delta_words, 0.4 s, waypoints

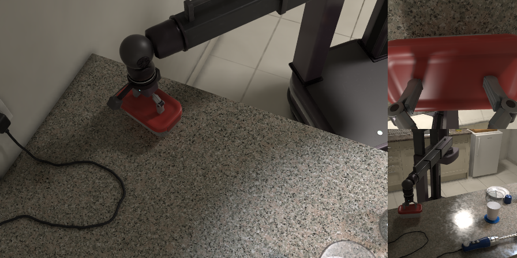R -159 920 630, 0 100 -1, -77 0 64, 70. Camera 983, -4 86 51, 100 5 0

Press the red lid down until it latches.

R left 2 up 30 near 2 tipnear 1 close 1
